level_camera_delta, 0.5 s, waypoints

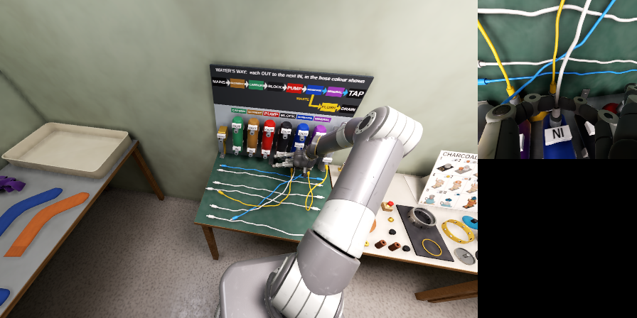R 313 841 693, -15 93 34, -96 -21 17, 3, tips 0 -16 157, 30 121 160, 0 11 158, -30 121 160. Base. Head -8 48. Camera 1711, 0 74 67, 100 0 0

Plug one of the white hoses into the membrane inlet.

R502496510500500500497t500505497i500485511m500491495r500488509 B500500500
